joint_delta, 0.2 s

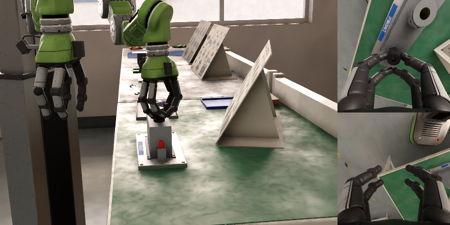R joints 49 -37 96 51 123 144 -23, 317 -471 206, 0 1 -100, -11 99 1, 52, tips 18 -34 147, 18 34 146, -18 34 147, -18 -33 146. L joints -49 1 49 56 45 -128 -30, 399 -158 124, 6 -4 -100, 57 82 0, 22, tips 19 19 147, 18 -19 147, -18 -7 142, -18 4 142. Torso joints 787. Base. Camera 844 -1200 412, -37 90 -24, 93 37 -3

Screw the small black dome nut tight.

R500498501501501498501499i500500501m500500500r500500500 L500508471531530484245486t500482493i500526489m500512495r500489494 B500500500
